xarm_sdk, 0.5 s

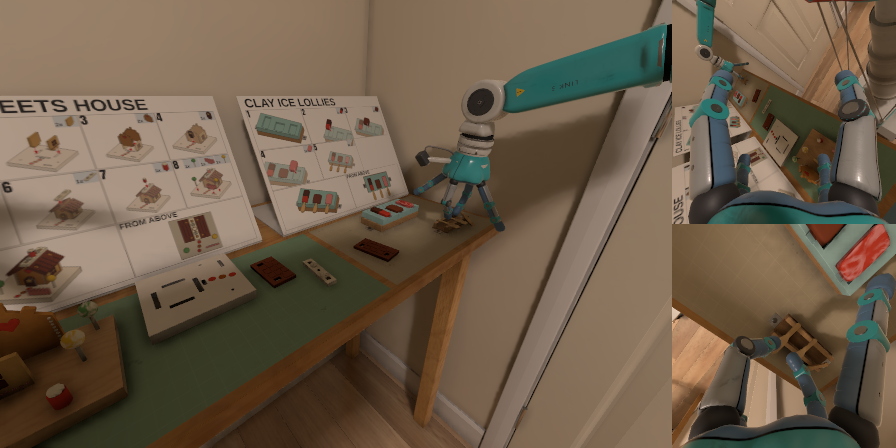R 472 -537 44, 11 1 -99, 12 -99 0, 14, tips 0 -14 123, 94 0 110, 0 13 123, -95 0 110. L 376 117 265, -19 -82 -54, -97 25 -4, 126, tips 0 73 123, 73 0 123, 0 -73 123, -73 0 123. Base. Camera 155 -49 265, 77 -48 -43, -53 -85 0
right.set_servo_cartesian([472.2, -537.4, 44.2, 179.9, -6.4, 6.9])
right.set_gripper_position(93)
right.move_thumb(0.0, -14.0, 123.1)
right.move_index(94.5, 0.0, 110.2)
right.move_middle(0.0, 13.2, 122.7)
right.move_ring(-94.7, 0.0, 110.0)
left.set_servo_cartesian([375.9, 117.3, 264.9, -176.2, -57.1, -107.9])
left.set_gripper_position(850)
left.move_thumb(0.0, 72.7, 123.1)
left.move_index(72.8, 0.0, 123.1)
left.move_middle(0.0, -72.8, 123.1)
left.move_ring(-72.8, 0.0, 123.1)
base.move(0.0, 0.0, 0.0)

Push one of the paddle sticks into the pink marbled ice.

right.set_servo_cartesian([469.5, -537.3, 29.7, 179.9, -6.3, 9.0])
right.set_gripper_position(97)
right.move_thumb(0.0, -14.6, 122.8)
right.move_index(96.8, 0.0, 107.9)
right.move_middle(0.0, 13.4, 122.8)
right.move_ring(-96.9, 0.0, 107.8)
left.set_servo_cartesian([376.0, 117.4, 264.9, -176.1, -57.1, -108.0])
